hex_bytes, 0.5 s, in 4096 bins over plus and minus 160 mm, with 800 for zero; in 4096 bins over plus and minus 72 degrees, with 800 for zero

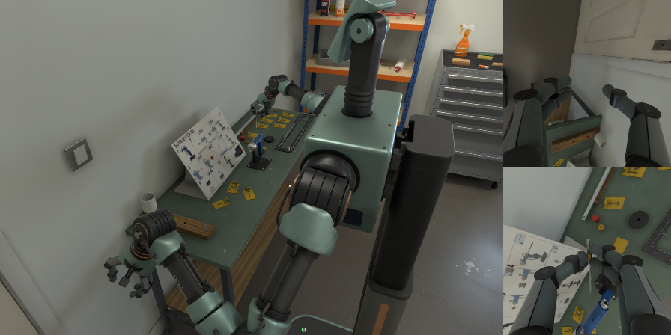R 2 740 1561, -44 81 38, 90 41 17, 2, tips 0 -8 145, 12 11 146, -12 11 146. L -346 715 534, -51 86 4, -84 -50 21, 45, tips 0 32 145, 12 -31 146, -12 -31 146. Base. Camera 979, -2 57 82, 100 3 0

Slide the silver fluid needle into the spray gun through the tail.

767C189397E06E9AF7FF78008008008008008008008008007FC8017FE800800800A3E800800800800800800800800800800800800
